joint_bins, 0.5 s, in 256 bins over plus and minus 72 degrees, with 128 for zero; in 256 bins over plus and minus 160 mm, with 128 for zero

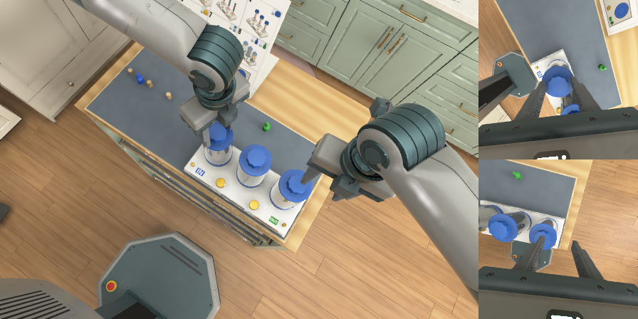R joints 106 47 -97 111 101 -90 60, 559 -240 238, 0 1 -100, 8 -100 -1, 62. L joints 114 15 -114 105 109 -69 155, 549 17 200, 0 1 -100, 96 -27 0, 58. Torso joints 796. Base. Camera 350 -139 785, 28 13 -95, 55 -83 5

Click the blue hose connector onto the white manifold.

128 128 128 128 128 128 128 123 128 128 128 128 128 128 128 35 128 128 128 128
